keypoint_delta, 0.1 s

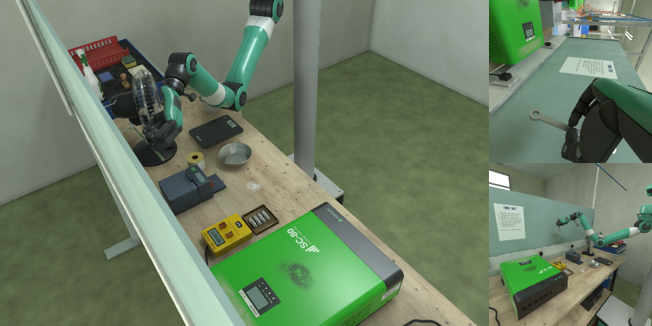R -338 691 867, -74 49 -46, 50 -5 -87, 0, tips 24 42 133, 27 69 136, 9 56 79. Camera 1142, -6 67 74, 100 9 0

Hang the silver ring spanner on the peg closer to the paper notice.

R493510496493489501497488493t501505498i501495498m500500500
